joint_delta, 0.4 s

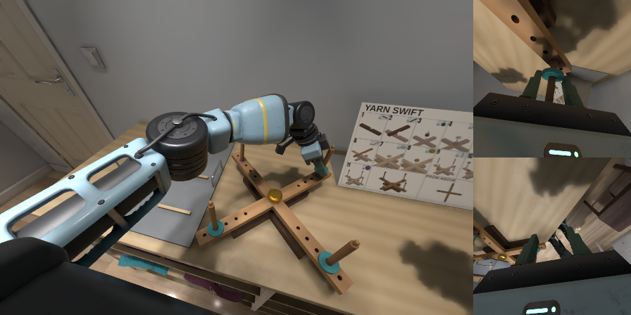R joints 120 76 -71 109 112 -111 -93, 392 -393 230, -16 18 -97, -73 -68 0, 56. L joints 118 -9 -100 40 126 -59 129, 611 -165 114, -1 -59 -81, 100 -2 0, 41. Torso joints 399. Base. Head 14 43. Camera 197 20 488, 71 17 -68, 24 -97 0

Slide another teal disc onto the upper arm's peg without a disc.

L476496496491491514488490 B500500500 E499499
